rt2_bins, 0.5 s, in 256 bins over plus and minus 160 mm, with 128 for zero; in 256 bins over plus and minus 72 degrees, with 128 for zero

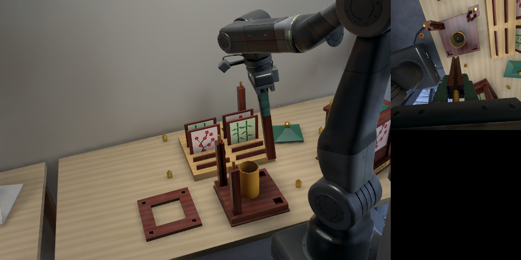R 360 46 320, -11 -7 -99, 97 -23 -9, 24. Camera -479 452 899, 80 -20 -56, -31 -95 -10

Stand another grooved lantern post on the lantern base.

0 95 128 72 127 129 142 255
